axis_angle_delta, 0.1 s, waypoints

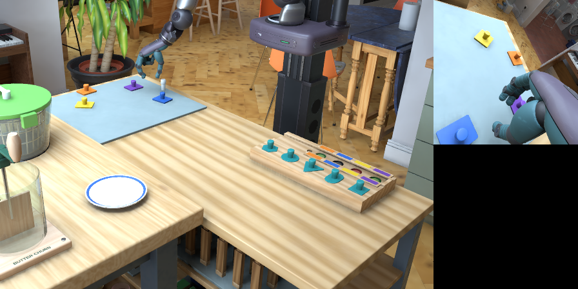R 455 -287 96, 0 0 -100, 70 -71 0, 35, tips 15 22 124, 24 72 125, 7 72 125, -10 40 66, -21 39 60. Base. Camera 1577 1157 751, -64 -62 -46, -71 70 4

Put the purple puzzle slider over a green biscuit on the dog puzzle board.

position: -0.2 -9.1 -0.8; rotation: 0.02 0.01 -1.00 7.7; gripper: 3.6; thumb: 0.0 0.0 0.0; index: 0.0 0.1 0.0; middle: 0.0 0.1 0.0; ring: 0.0 0.0 0.0; little: 0.0 0.0 0.0
base: 0.0 -0.1 0.0
